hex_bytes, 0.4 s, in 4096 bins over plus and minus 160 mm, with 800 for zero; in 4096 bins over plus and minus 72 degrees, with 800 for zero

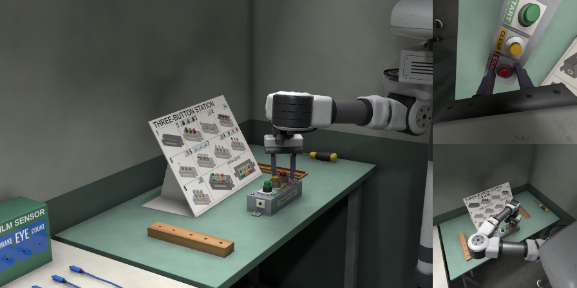R 192 600 1732, 0 100 -1, -100 0 0, 43. Camera 675, 0 28 96, 100 1 0

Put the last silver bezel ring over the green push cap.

8008008008008008008E8
